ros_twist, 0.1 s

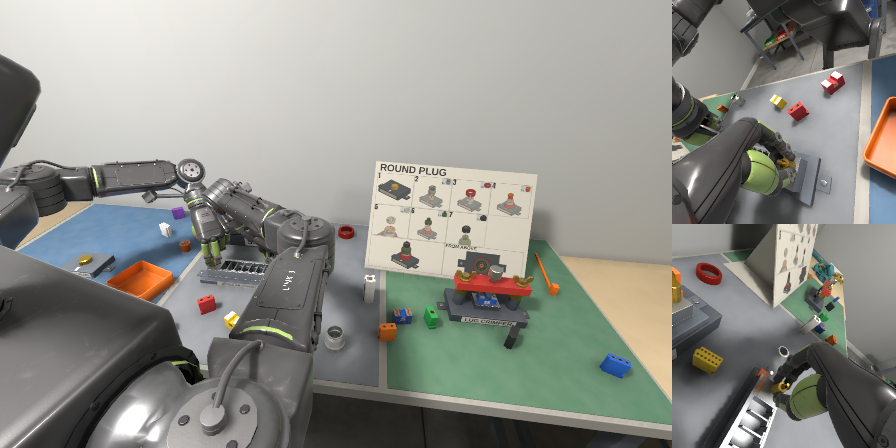R 515 41 946, 1 0 -100, 31 -95 0, 8, tips 13 35 124, 24 58 125, 6 57 125, -10 43 56, -22 41 51. L 468 212 945, 0 0 -100, 54 84 0, 7, tips 16 -34 124, 24 -55 125, 6 -59 125, -10 -43 56, -22 -42 51. Base. Camera -27 -326 1463, 79 31 -52, 37 -93 2

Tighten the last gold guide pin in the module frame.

right_twist: {linear: {x: 0.001, y: -0.006, z: -0.004}, angular: {x: 0.00, y: 0.00, z: 0.00}}
right_gripper: {position: 0.013}
right_thumb: {thumb_x: -0.002, thumb_y: -0.017, thumb_z: 0.002}
right_index: {index_x: 0.002, index_y: 0.021, index_z: 0.001}
right_middle: {middle_x: -0.001, middle_y: 0.021, middle_z: 0.001}
right_ring: {ring_x: 0.000, ring_y: 0.000, ring_z: 0.000}
right_little: {little_x: 0.000, little_y: 0.000, little_z: 0.000}
left_twist: {linear: {x: 0.000, y: 0.000, z: 0.000}, angular: {x: 0.00, y: 0.00, z: 0.00}}
left_gripper: {position: 0.013}
left_thumb: {thumb_x: 0.000, thumb_y: 0.016, thumb_z: 0.000}
left_index: {index_x: 0.002, index_y: -0.024, index_z: 0.000}
left_middle: {middle_x: 0.000, middle_y: -0.022, middle_z: 0.001}
left_ring: {ring_x: 0.000, ring_y: 0.000, ring_z: 0.000}
left_little: {little_x: 0.000, little_y: 0.000, little_z: 0.000}
cmd_vel: {linear: {x: 0.000, y: 0.000}, angular: {z: 0.00}}
